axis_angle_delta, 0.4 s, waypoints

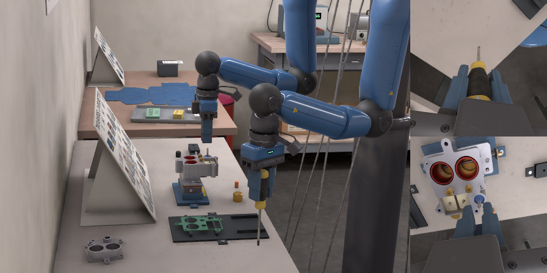R 339 -235 172, 0 0 -100, -32 -95 0, 14. L 420 216 177, 0 0 -100, -98 -20 0, 29. Base. Camera 1160 1408 746, -42 -86 -30, -90 44 2

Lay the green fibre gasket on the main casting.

right position: -0.1 0.0 0.1; rotation: -0.72 -0.21 0.66 0.1
left position: -0.1 0.0 0.0; gripper: 0.0
base: 0.0 0.0 0.0
